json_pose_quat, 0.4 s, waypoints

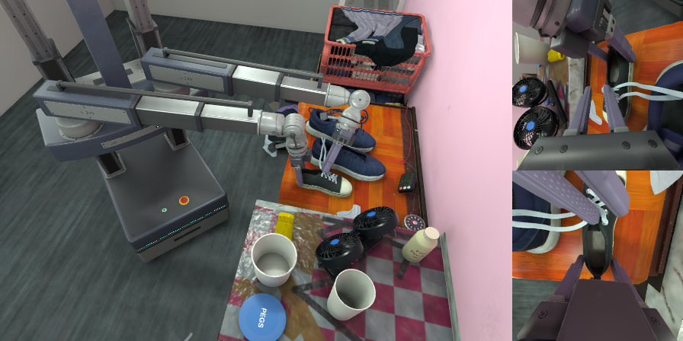R 568 413 32, 15 15 -98, 69 -72 0, 51. L 618 466 97, 29 -65 -70, -63 42 -65, 22. Camera 1034 -57 912, -52 31 -80, 53 85 -1
{"right": {"position": [0.568, 0.413, 0.032], "rotation": [0.041, -0.923, -0.370, -0.097], "gripper": 0.051}, "left": {"position": [0.618, 0.466, 0.097], "rotation": [0.002, -0.377, 0.842, -0.385], "gripper": 0.022}}

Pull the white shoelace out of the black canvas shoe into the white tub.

{"right": {"position": [0.569, 0.412, 0.032], "rotation": [0.039, -0.924, -0.369, -0.096], "gripper": 0.041}, "left": {"position": [0.616, 0.469, 0.099], "rotation": [-0.076, -0.555, 0.733, -0.385]}}
